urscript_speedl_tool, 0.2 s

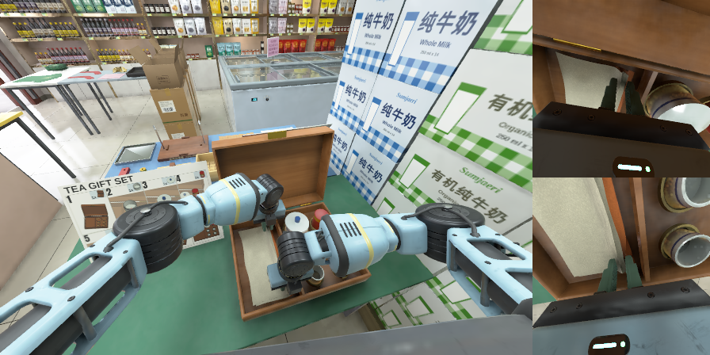R 61 593 175, 0 100 -1, 97 1 26, 16. L 6 593 371, 0 100 0, 97 0 26, 16. Base. Head -6 42. Camera 632, 0 67 74, 100 0 0

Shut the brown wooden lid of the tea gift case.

speedl(in_tool([-0.003, 0.048, -0.031, 0.00, 0.00, 0.00]), a=5) # right
rq_move(217) # right
speedl(in_tool([-0.002, 0.047, -0.031, 0.00, 0.00, 0.00]), a=5) # left
rq_move(217) # left
set_base([0.000, 0.000, 0.00])
set_head([0.00, 0.00])
